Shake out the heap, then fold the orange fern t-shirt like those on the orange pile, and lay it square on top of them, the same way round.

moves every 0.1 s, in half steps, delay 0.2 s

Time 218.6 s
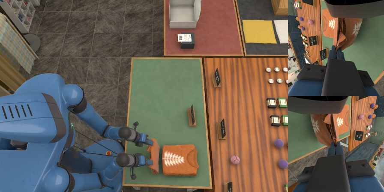C565 R495870311566575504575434505006e413890289 L496870342565575491425566511007e416890370

B510500500
B509500500
B509500500
B509500500
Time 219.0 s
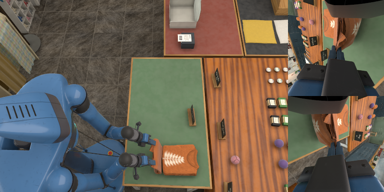C565 R499870311566575504575434505006e417890289 L500870341565575491425566511007e420890370

B508500500
B507500500
B506500500
B505500500
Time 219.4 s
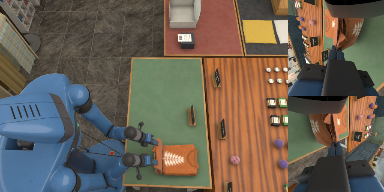C565 R503870311566575504575434505006e421890289 L504870341565575491425566511007e424890370

hold
hold
hold
hold
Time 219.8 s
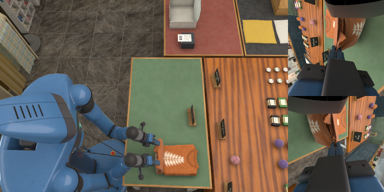C565 R505871311566575504575434505006e423890288 L506871341565575491425566511007e426890370

hold
hold
hold
hold
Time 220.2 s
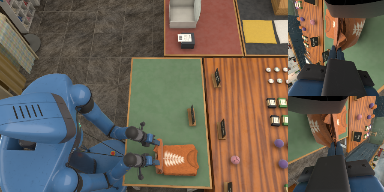C565 R505870311566575504575434505006e423890288 L506870341565575491425566511007e426890370

hold
hold
hold
hold
hold
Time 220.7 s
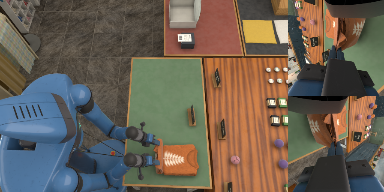C565 R505870311566575504575434505006e423890288 L506870341565575491425566511007e426890370

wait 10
R508500499 L508500499
R516500499501500502500 L516500499501500502500
R523500499499500504500 L523500499501500504500
R525500498499500504500 L525500500499500504500
R527502498499500504500 L527502499499500504500
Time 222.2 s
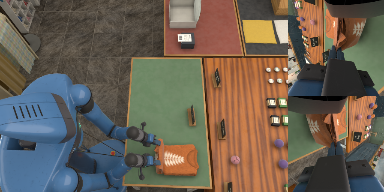C565 R506870311565575504575434505006e424890289 L508871341565576491425565511007e427890369

R529502499 L527502499
R529502499499500504500 L529502499501500504500
R531500498499500504500 L532500500501498504500
R533502498499498504500 L534502500501498504500
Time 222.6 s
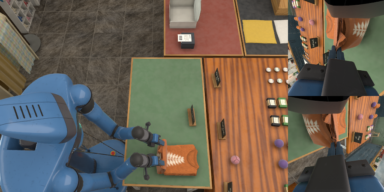C565 R513871311563578504577437505006e429888290 L514871341562578491423563511007e432888368

R534504500499498504500 L534504500499500504500
R535504499499500504500 L534504500499500504500
R535504499500500506500 L535504499502500506500
R535506499501500508500 L535506499502500508500
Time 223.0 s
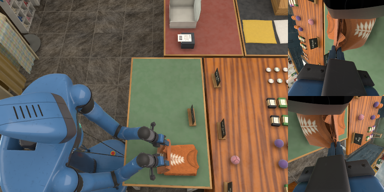C565 R520872310560580504580440506006e435885290 L521872341559580492421560511007e438885367

R537508498501500508500 L535506499501500508500
R537510498499500511500 L536508501501500510500
R536512501498498513500 L536512501502498512500
R536514501498498513500 L536516501502498512500
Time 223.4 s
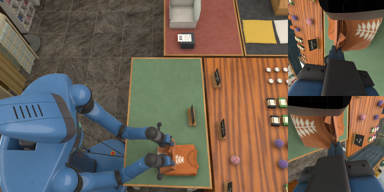C565 R528873310555583504583445506006e442881291 L529873340555583492417555512007e445881366

R535516499500500513500 L536518501502500512500
R535518499500500513500 L535518499502500512500
R534520500498500513500 L534518500502500514500
R534520500498500513500 L532520500501500515500
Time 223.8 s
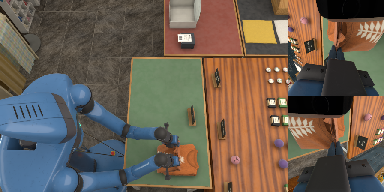C565 R537877310546589504588454507006e450876291 L538877341546589494412547512007e453876365

R532520500500500513500 L532522500501498515500
R529522499499498515500 L530524501502498514500
R529524499499498515500 L527524499502500512500
R527526499498500513500 L527524499502500512500
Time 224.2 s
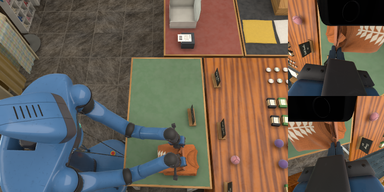C565 R544882310537593503593463507006e457870292 L545882340536593495407536512007e460870364

R525526500498500513500 L525526500502500514500
R523524501500500513500 L523524501502500512500
R521524499500500513500 L521524501502498512500
R519526500500500513500 L517524501502498512500
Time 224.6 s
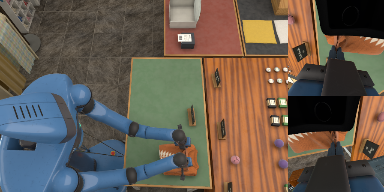C565 R551888310526597502596474509006e464863292 L551888340525597497404526512007e467864364

R517524501499498511500 L516524499501500510500
R516524499499498511500 L515524499501500510500
R515522499499500511500 L513522500501500510500
R513522500499500509500 L513522500501500510500
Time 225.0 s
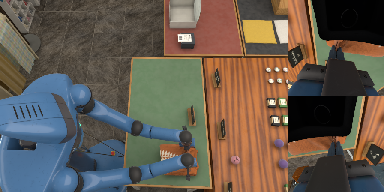C565 R555894310516599502598484509006e470855292 L556894340516599498402516512007e472857363

R511520501499500509500 L511522501501500508500
R510518499499500509500 L509518501501498508500
R506514500498500507500 L506516500500498506500
R503508501 L504508501
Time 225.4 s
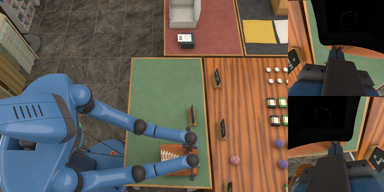C565 R558899310508600501599492509006e475846293 L559899340508600499401508512007e477849362

hold
hold
hold
hold
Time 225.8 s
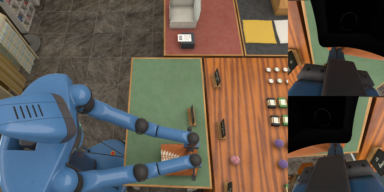C565 R560901310505600500599495510006e478840293 L560902340506600499401506511007e479845362

R504502499 L502502499
R506506500 L506506500
R508506499501500497500 L508508499
R508508499 L511508501501500497500
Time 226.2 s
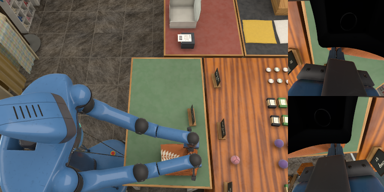C565 R560902310505600500599495510006e478839293 L560902340506600499401506511007e479844362

R508512499499500498500 L510510499501500496500
R508512499499500496500 L508512499499500496500
R506512500501500496500 L506514500499500496500
R506514500501500496500 L506514500501500496500
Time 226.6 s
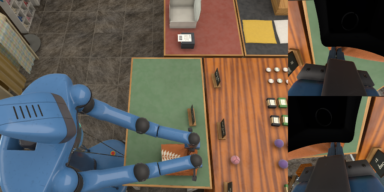C565 R562904310507600501599493510006e480835293 L562904340507600500401507511008e481841362

R506514498 L504514501501500496500
R504514499499500498500 L502514499
R504512499 L503514501
hold
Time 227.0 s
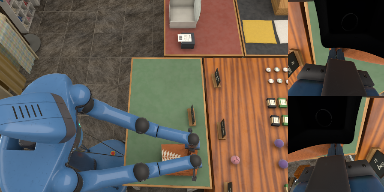C565 R563906310510600501599490510006e480835293 L563906340510599499401510511008e481842362

hold
hold
hold
hold
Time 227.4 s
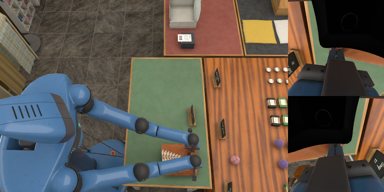C565 R563906310510599501599490510006e480834293 L563906340511599499401511511008e481842362

R503502497 L500500500
R503492497499500498517 L502490499500500500516
R504494499 L504492501499502498500
R508496499501500496500 L508496499499502496500
R516494499501500491500 L515494499499500492500
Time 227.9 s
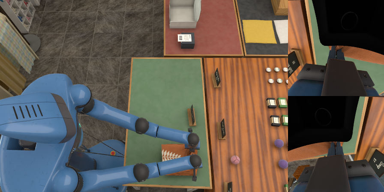C565 R563905310511599501599489510006e479837293 L563905340511599499401511511008e480843362

R522494497500500487500 L523492499498500488500
R527492498499500485500 L527496499498500486500
R529496499502500487500 L530496501498500486500
R529496499502500487500 L529496499498500486500
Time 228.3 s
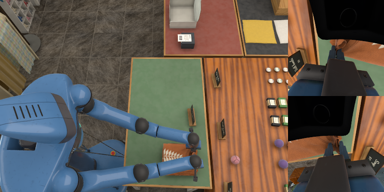C565 R567904310518598502598482510023e479839293 L567904340517598498402518511007e480843362

R527492499502500487500 L527494498499500485500
R521486499500500487500 L520484498500500487500
R514472498501500489514 L515472499499500490514
R501454496502500493500 L501454504499500492500
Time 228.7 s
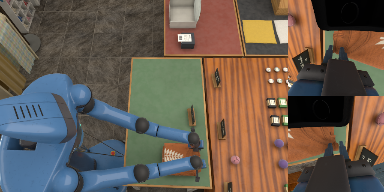C565 R573902310527596503596473509023e479838292 L573903340527596497404528511024e480843363

R487440492501500496533 L487440511498500494519
R467440483499502496500 L470440516499500496500
R450444474499504496500 L455444523501502497500
R437448468501504496520 L444448529501504497519
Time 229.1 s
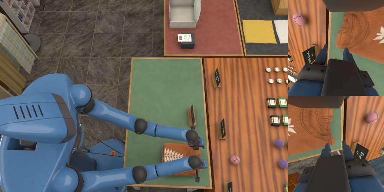C565 R573891308533595503594467509048e476845291 L573892341533594496406533511057e478848364

R430450460501504496500 L438448537499504496500
R431456455501502497523 L438456543499504496523
R438466457499500498500 L442466547499502498500
R454478469499500498500 L457478535
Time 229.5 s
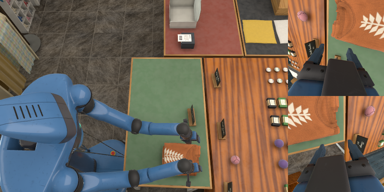C565 R558880300537593503593463506082e467860288 L560880349536593495408537513083e471860367

R478492484 L480492517500500500500
R496500495
hold
L500500500
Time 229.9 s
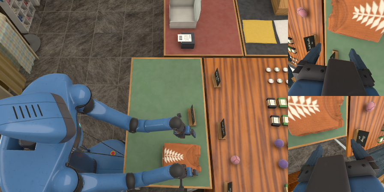C565 R550876295538592503592462506093e462866285 L553876355538592494408538513094e466866371

hold
hold
R498498501 L498496501
hold
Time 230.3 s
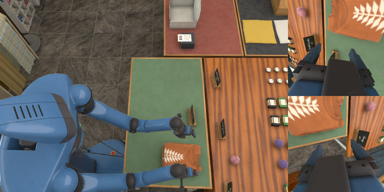C565 R551876295538593503592462506093e463866285 L553876355537593494408538513094e466866371

hold
hold
hold
L498500501
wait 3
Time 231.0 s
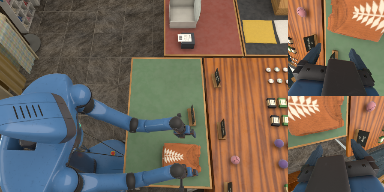C565 R551876295538593503592462506093e463866285 L553876355537593494408538513094e466866371

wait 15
L500500500
R500500500e496496501 Le498496501
Re494490500 Le494490502
R498502501e489484499 Le490484501
Re487482500 Le488482502
Re487478498 Le486480502
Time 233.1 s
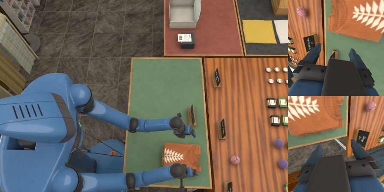C565 R551876295538593503592462506093e462865285 L553876355537593494408537513094e466865371

Re487476498 L498502501e486478502
R500500500e487476498 Le486476502
R500498500e489476499 L500500500e488476502
Re489478499 Le490478501
